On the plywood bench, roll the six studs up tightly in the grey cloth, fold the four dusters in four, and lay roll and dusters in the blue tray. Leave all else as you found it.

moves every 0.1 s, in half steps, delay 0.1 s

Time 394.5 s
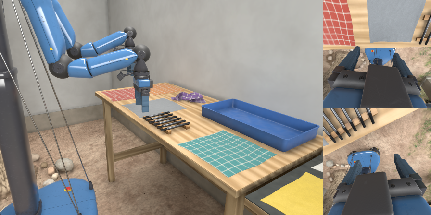C519 R482585496500600500535500406094e404539487 L458568604500600500535499406094e383534591

hold
B502500501
B505499504
B511497507
B516495511
B521495514
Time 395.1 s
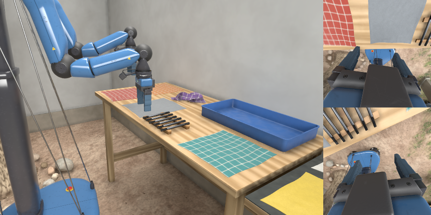C519 R485585498501600500536500407094e407539488 L459568606501600500536499407094e384534592

B525494517
B529493519
B532492521
B534492523
B534492524
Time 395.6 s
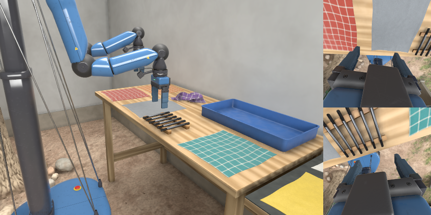C519 R504585510500600500543500410094e424539494 L470568616500600500543499410094e395534596

B534492523
B533492522
B532492521
B529493520
B526494518
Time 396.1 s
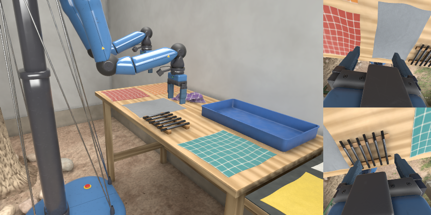C519 R524585527500600500550500414094e446539503 L481569629500600500550499414094e407534603

B522495515
B517496512
B512497508
B507498504
hold
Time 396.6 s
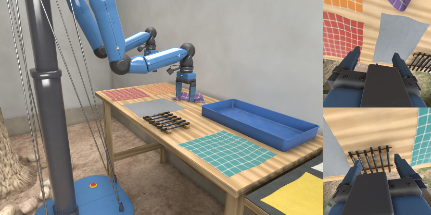C519 R534585536500600500554500416094e458539510 L486569636500600499554499416094e415534607

hold
R497498499
hold
hold
hold
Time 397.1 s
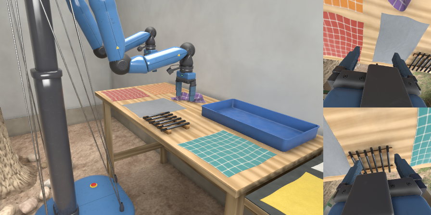C519 R533585536500600500554500416094e459539510 L486568636500600500554499416094e415534607

R491502504500500500495 L498504501500506500500
R480504509500500500487 L492506501500510500496
R473506514 L487508501500514500500
R468506516500500500478 L486508502500518500494
R464508518 L484512503500520500500
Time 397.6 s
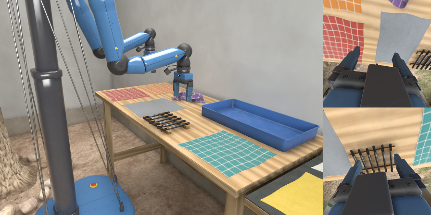C519 R529586539500600500554500416086e456540509 L484570636500600499547499412090e414535607

R463512521500500500484 L484514503500522500496
R461514521 L482516504500526500500
R459514522500498500490 L480518504500528500496
R458514523 L477518503500530500500
R455514522501500502490 L477518502500532500496
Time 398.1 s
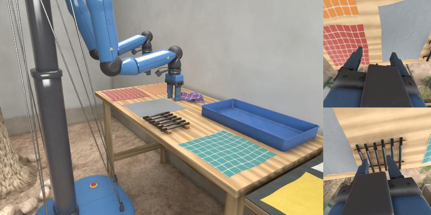C519 R518590544500600499555499416052e449541508 L479575637500600499524499403080e409536606

R457514521 L477520503500532500500
R459516522500500500493 L476522504500534500496
R461516519 L476522504500534500500
R464516518501500502495 L474522505500536500495
R470516515 L474522505500536500500
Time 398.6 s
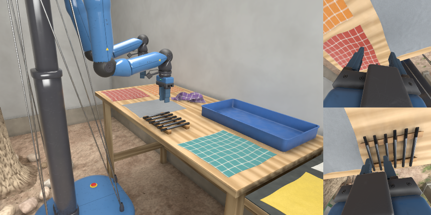C519 R507594550500600499555499416030e443541504 L472581638500600499492499400067e403538604

R473516512 L474522505502536499496
R478514510 L474522505502536499500
R484514507 L473522503501536502496
R488514503 L476522504500534500500
R492516501502500499497 L476522504500534500496
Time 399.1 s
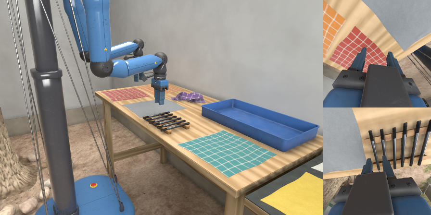C519 R501599553499600500555500416030e440541502 L465587640500600500458500409059e397540602

R495516502 L477520503500534500500
R494516501 L477520503500532500497
R496518500 L477520503500530500500
R496518500 L480516504500528500497
R496516502 L481516502501526502500
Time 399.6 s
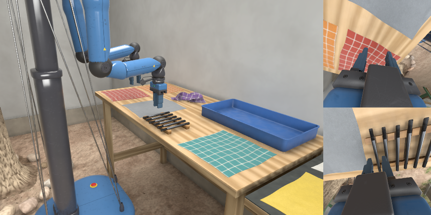C519 R499603553500600500555500416027e439541501 L459593641500600499432500427049e391540599

R496516502 L483516501501524502500
R496514502 L484512503500520500500
R496512500 L486510504500518500496
R497510499 L488510503500516500500
R500508500 L492508501500512500500
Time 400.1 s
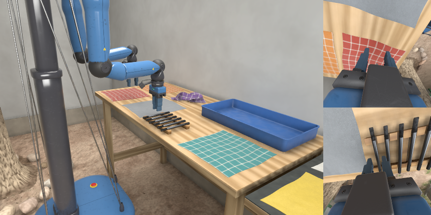C519 R498608554500600500555500416027e438541501 L455596641500600500418500442045e388541598

L496504500
R500500500
hold
hold
R500506500
R500514500
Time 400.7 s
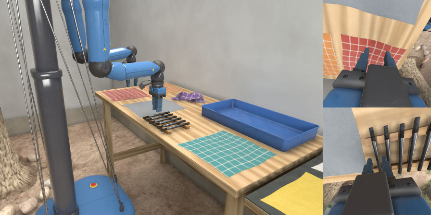C519 R498608554500600500555500416027e439541501 L454597641500600500416500445045e388541597

R498518501
R497520499
R499520498
R500518500
R500514500
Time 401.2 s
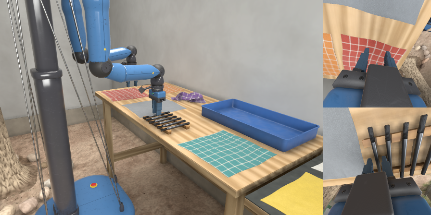C519 R498614553500600500555500416027e439541501 L454597641500600500416500445045e388541597

R500510500
hold
hold
R500500500500500500473
hold
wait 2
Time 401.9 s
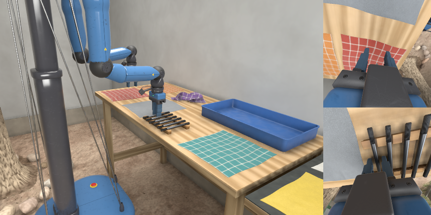C519 R498616554500600500555500416027e439541502 L454597641500600500416500445045e388541597

hold
hold
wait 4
R500492500
R500484500500498500500
R500478500
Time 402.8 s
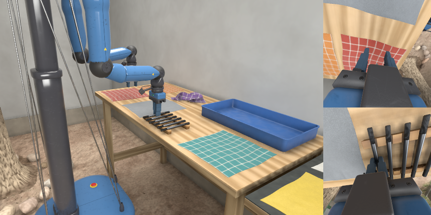C519 R498615554500600500555500416011e439541502 L454597641500600500416500445045e388541597

R499474498500498500500
R500476500500496500500
R498480501
R499488503500496500500
R500494504498492501500
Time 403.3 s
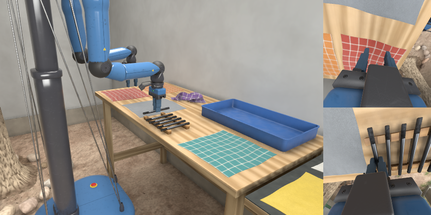C519 R498609554500600501557500418011e438541501 L454597641500600500416500445045e388541597

R500496509498490501500
R497496512500486500500
R496496517502482499500
R496496521502480499500
R496496526500476500500
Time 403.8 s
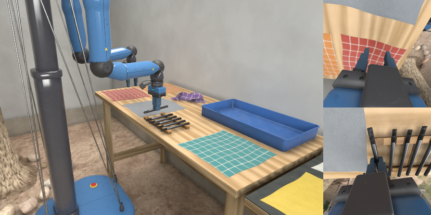C519 R497608557500600500568500426011e440541502 L454597641500600500416500445045e388541597

R495498528500472500500
R497498532500470500500
R496496535500470500500
R494496536500468500500
R495496537500466500500
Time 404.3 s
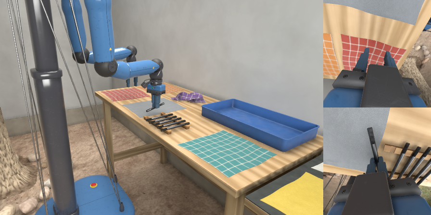C519 R496608566500600500585500448011e443541506 L454597642500600500416500445045e388541597

R493498538501464502500
R493496540501464502500
R493496540500464500500
R494498542502464499500
R493498540502464499500
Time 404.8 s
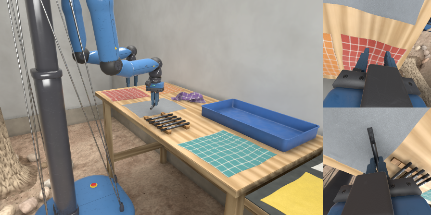C519 R494607577500600500598500480011e448540512 L454597641500600500416500445045e388541597

R493496540500464500500
R493496540500464500500
R493498538500466500500
R494498536500468500500
R495498533501468502500
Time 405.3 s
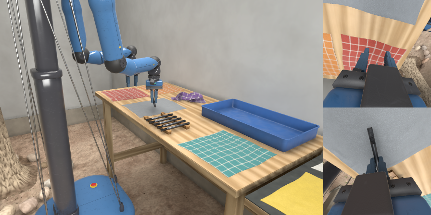C519 R493607588500600500599500514011e451539519 L454597642500600500416500445045e388541597

R495498533501472502500
R495498528500474500500
R495496524502476499500
R496498521502480499500
R497498519500482500500
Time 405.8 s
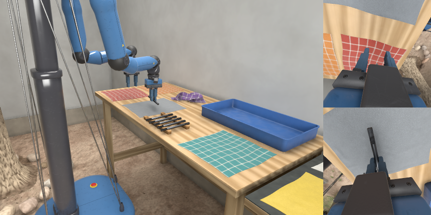C519 R491607596500600500592500539011e454538525 L454597642500600500416500445045e388541597

R497500514500484500500
R498506510500488500500
R498512510500490500500
R498516510500490500500
R499520507500490500500
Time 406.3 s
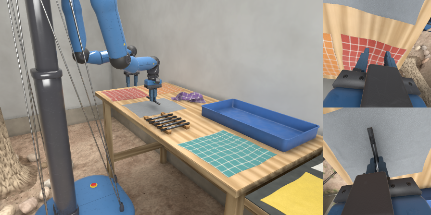C519 R491609599500600500586500550011e455536529 L454597641500600500416500445045e388541597

R498520505
R499516503502496499500
R500514500
R500514500500500500500
R500510500
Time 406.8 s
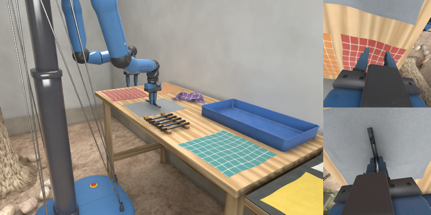C519 R491615600500600500584500554011e455536531 L454597642500600500416500445045e388541597

R500510500
R500510500
R498508501
R497506499
hold
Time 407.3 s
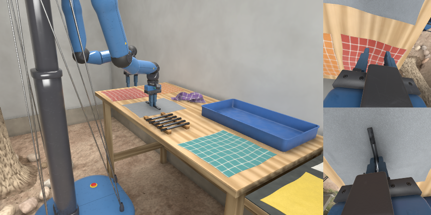C519 R490618600500600500584500554011e456535532 L454597642500600500416500445045e388541597

R500500500
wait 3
R499500498
R499502498
R500502500
R500502500
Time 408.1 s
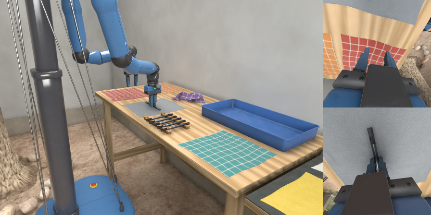C519 R490618600500600500584500554011e456535532 L454597642500600500416500445045e388541597

hold
hold
hold
R500500500500500500510
R500500500500500500504
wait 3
